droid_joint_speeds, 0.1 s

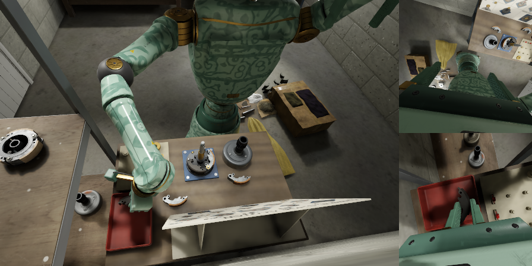R joints 102 43 -107 69 -140 108 83, 596 -428 911, -1 -43 -90, -100 0 1, 23. L joints 161 28 -103 86 -93 140 -173, 374 139 1322, 3 -1 -100, 0 -100 1, 110. Torso joints 280. Base. Camera 781 -286 1527, -55 12 -83, 14 99 6

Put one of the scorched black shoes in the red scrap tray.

[-0.11, -0.08, 0.03, -0.15, 0.01, -0.09, 0.02, 1.00, 0.00, 0.00, 0.00, 0.00, 0.00, 0.00, 0.00, 0.00, 0.000, 0.000, 0.000, 0.00]
